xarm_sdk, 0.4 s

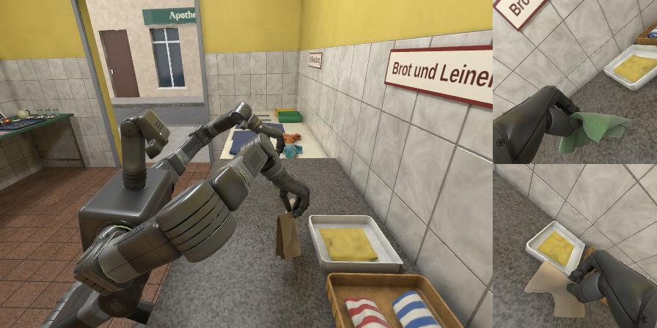R 525 -41 184, 1 0 -100, 100 -7 1, 0, tips 16 36 124, 21 51 126, 5 50 125, -13 47 122, -27 49 109. L 526 312 222, 24 -4 -97, -96 17 -24, 0, tips 15 -38 125, 22 -52 126, 4 -52 126, -13 -47 122, -27 -49 109. Base. Camera 377 -637 604, 2 91 -41, 100 -3 -3
right.set_servo_cartesian([525.1, -40.9, 183.6, 179.6, 0.1, 85.7])
right.set_gripper_position(0)
right.move_thumb(15.9, 35.5, 124.3)
right.move_index(20.9, 50.7, 125.8)
right.move_middle(5.0, 50.1, 125.2)
right.move_ring(-13.1, 46.8, 121.9)
right.move_little(-27.1, 48.8, 109.3)
left.set_servo_cartesian([526.0, 312.2, 222.3, -166.1, 0.3, -99.8])
left.set_gripper_position(0)
left.move_thumb(15.0, -37.6, 124.7)
left.move_index(21.7, -51.7, 126.1)
left.move_middle(3.5, -52.2, 125.8)
left.move_ring(-13.2, -47.3, 121.9)
left.move_little(-27.1, -49.2, 109.3)
base.move(0.0, 0.0, 0.0)

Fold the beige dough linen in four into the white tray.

right.set_servo_cartesian([548.5, -1.6, 166.5, 182.7, -0.1, 85.8])
right.move_thumb(19.7, 71.0, 106.5)
right.move_index(18.8, 29.1, 115.3)
right.move_middle(5.0, 40.2, 119.9)
right.move_ring(-13.0, 46.4, 121.7)
right.move_little(-27.0, 48.8, 109.3)
left.set_servo_cartesian([525.9, 312.0, 222.5, -166.1, 0.3, -99.8])
left.set_gripper_position(4)
left.move_thumb(20.1, -74.1, 105.9)
left.move_index(19.3, -31.1, 116.5)
left.move_middle(4.4, -42.5, 120.2)
left.move_ring(-12.9, -46.4, 121.5)
left.move_little(-27.0, -49.2, 109.3)
base.move(0.0, 0.1, 0.0)
